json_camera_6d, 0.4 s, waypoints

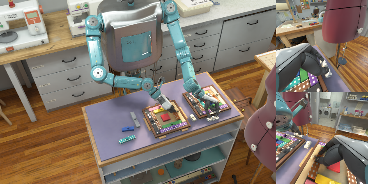R 209 102 1614, 56 43 71, 33 67 -67, 3, tips 16 33 124, 16 59 126, 6 44 64. L 435 135 1596, 15 97 19, -98 18 -12, 14, tips 15 -26 124, 15 -68 126, 6 -43 74. Base. Camera 1293, -3 -70 -71
{"right": {"position": [0.209, 0.102, 1.614], "rotation": [0.760, -0.609, -0.229, 0.333, 0.667, -0.667], "gripper": 0.003, "thumb": [0.016, 0.033, 0.124], "index": [0.016, 0.059, 0.126], "middle": [0.006, 0.044, 0.064]}, "left": {"position": [0.435, 0.135, 1.596], "rotation": [0.154, 0.168, -0.974, -0.977, 0.176, -0.124], "gripper": 0.014, "thumb": [0.015, -0.026, 0.124], "index": [0.015, -0.068, 0.126], "middle": [0.006, -0.043, 0.074]}, "base": [0.000, 0.000, 0.000]}

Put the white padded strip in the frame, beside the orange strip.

{"right": {"position": [0.210, 0.111, 1.624], "rotation": [0.759, -0.609, -0.231, 0.331, 0.666, -0.668], "gripper": 0.000, "thumb": [0.017, 0.041, 0.122], "index": [0.017, 0.051, 0.124], "middle": [0.006, 0.045, 0.063]}, "left": {"position": [0.435, 0.140, 1.602], "rotation": [0.159, 0.161, -0.974, -0.976, 0.176, -0.130], "gripper": 0.004, "thumb": [0.015, -0.033, 0.125], "index": [0.015, -0.059, 0.126], "middle": [0.006, -0.044, 0.074]}, "base": [0.000, 0.000, 0.000]}
